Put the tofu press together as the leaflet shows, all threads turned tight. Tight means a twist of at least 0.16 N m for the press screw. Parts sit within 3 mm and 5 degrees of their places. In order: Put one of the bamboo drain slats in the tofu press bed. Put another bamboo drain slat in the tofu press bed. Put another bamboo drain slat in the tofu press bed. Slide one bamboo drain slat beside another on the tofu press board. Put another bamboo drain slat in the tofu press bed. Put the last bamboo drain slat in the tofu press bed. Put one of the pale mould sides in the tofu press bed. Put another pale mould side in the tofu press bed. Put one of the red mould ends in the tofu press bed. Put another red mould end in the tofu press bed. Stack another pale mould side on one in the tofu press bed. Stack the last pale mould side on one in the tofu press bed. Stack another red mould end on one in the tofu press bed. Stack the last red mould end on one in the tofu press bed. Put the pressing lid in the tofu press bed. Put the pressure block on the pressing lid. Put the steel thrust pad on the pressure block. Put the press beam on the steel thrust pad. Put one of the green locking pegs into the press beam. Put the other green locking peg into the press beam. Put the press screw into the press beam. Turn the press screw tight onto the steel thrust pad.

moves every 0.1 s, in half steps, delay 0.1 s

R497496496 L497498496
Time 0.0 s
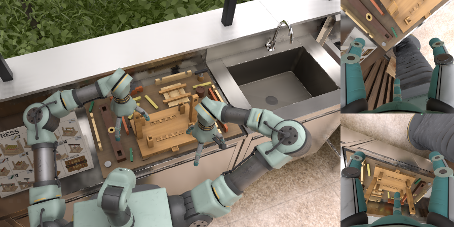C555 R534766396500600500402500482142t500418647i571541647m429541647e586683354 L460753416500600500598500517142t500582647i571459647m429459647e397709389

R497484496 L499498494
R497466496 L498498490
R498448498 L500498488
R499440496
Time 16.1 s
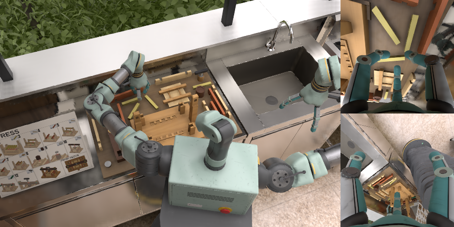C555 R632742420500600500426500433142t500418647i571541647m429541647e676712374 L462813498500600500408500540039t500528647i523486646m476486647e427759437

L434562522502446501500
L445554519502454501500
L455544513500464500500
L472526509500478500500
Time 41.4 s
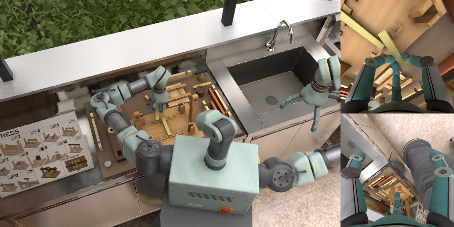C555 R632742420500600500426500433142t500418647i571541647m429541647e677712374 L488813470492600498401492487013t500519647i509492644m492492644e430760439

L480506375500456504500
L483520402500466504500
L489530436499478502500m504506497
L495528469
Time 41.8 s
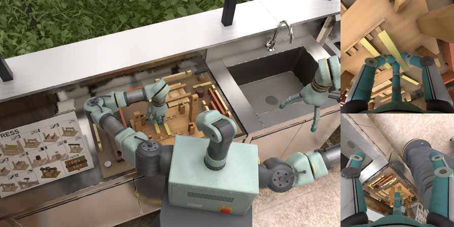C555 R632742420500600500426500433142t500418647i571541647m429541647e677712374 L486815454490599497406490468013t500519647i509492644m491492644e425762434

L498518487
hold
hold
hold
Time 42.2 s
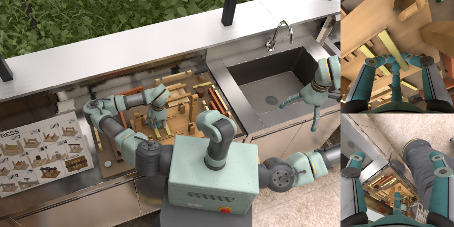C555 R632742420500600500426500433142t500418647i571541647m429541647e677712374 L486818453490599497406490466013t500519647i509492644m492492643e425764433

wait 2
L496502500502498501500
L495508501503498502500
L495512501
L497512498
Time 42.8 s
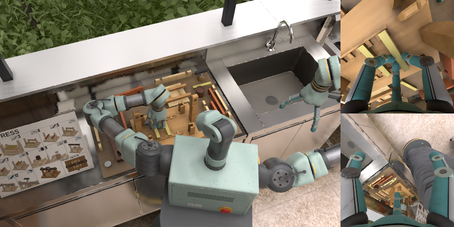C555 R632742420500600500426500433142t500418647i571541647m429541647e677712374 L485819453489599497407489466013t500519647i509492644m492492643e424764433

L499508495
L500504493
L501502494498500499500
L500502496
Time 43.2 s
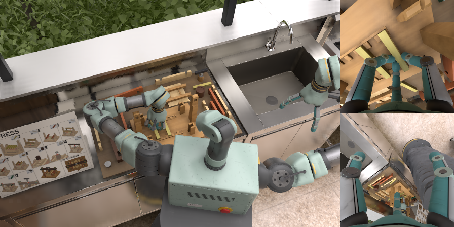C555 R632742420500600500426500433142t500418647i571541647m429541647e677712374 L485820452489599498407489465013t500519647i509492644m492492643e424765432

L499502497497500498500
L498502499495500497500
L498502499
L498502499495500497500
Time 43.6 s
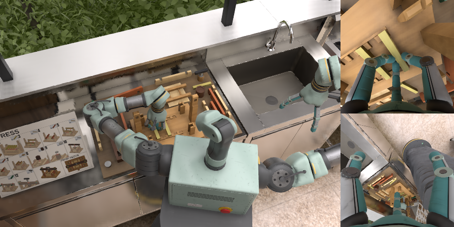C555 R632742420500600500426500433142t500418647i571541647m429541647e677712374 L485821452491599495407490466012t500519647i509492644m492492643e424765432

hold
hold
hold
hold
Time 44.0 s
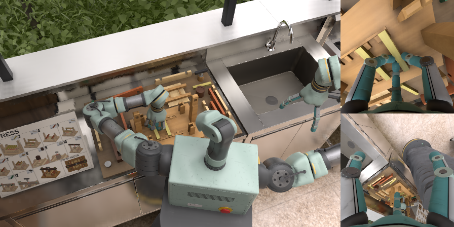C555 R632742420500600500426500433142t500418647i571541647m429541647e677712374 L485821452491599494407490466012t500519647i509491644m492491643e424766432

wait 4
L498500496
hold
hold
hold
Lt500495498i498503499m501503499
Lt500501500i500501500m500501500
Lt500502500i501499500m499499500
L498498499t500503500i503499500m497499500
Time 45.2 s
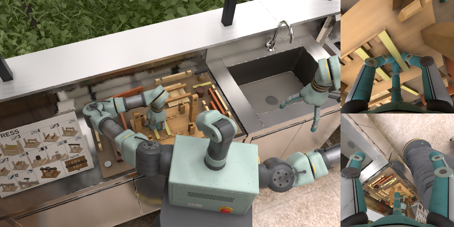C555 R632742420500600500426500433142t500418647i571541647m429541647e677712374 L485821452491599494407490466014t500520647i509491644m492491644e424766432

Lt500503500i504498500m496498500
Lt500506500i510497501m491497501
Li510497502m490497502
Li509498502m491498503
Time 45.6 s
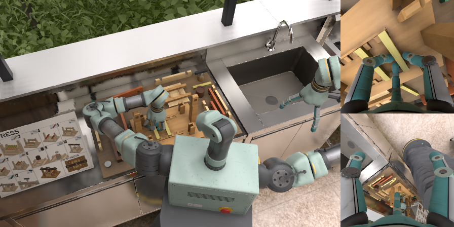C555 R632742420500600500426500433142t500418647i571541647m429541647e677712374 L485821452491599494407490466025t500525647i515488644m486488644e424766431

Lm494499502
Li503500501m496500501
L499492497i502500501
L499482497
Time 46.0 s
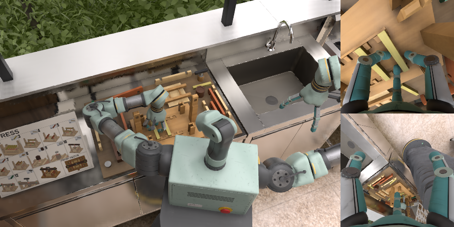C555 R632742420500600500426500433142t500418647i571541647m429541647e677712374 L485821452491599494407490466035t500527647i521487646m479487646e424766432

L498462499500504500500
L494442503500508500500
L484418507501520498500
L475398511499532497500
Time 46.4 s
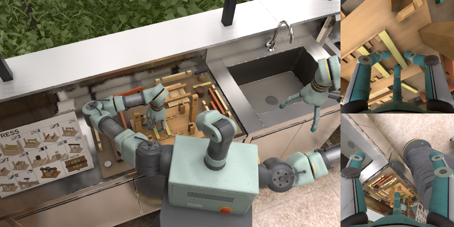C555 R632742420500600500426500433142t500418647i571541647m429541647e677712374 L484816453491599494406490468036t500527647i522487647m478487646e423761433

L468382516499544497500
L462374517499550497500
L462372517500552496500
L461376514500552496500
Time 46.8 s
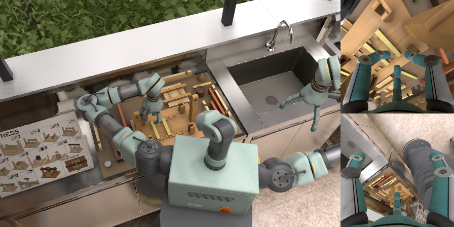C555 R632742420500600500426500433142t500418647i571541647m429541647e677712374 L480799455492600496401491490036t500527647i522487647m478487646e419748432

L463382511499554495500
L465388508498554496500
L468398502498554496500
L470408496499552497500
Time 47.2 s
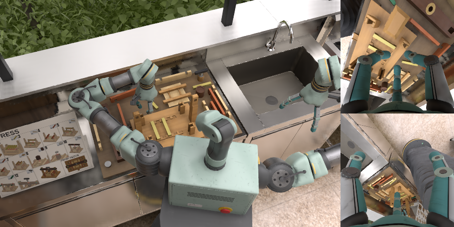C555 R632742420500600500426500433142t500418647i571541647m429541647e677712374 L474781458493600498402494518036t500527647i522487647m478487646e416736429

L471420490500554496500
L472432484500554496500
L474442478500554496500
L478454471500554496500
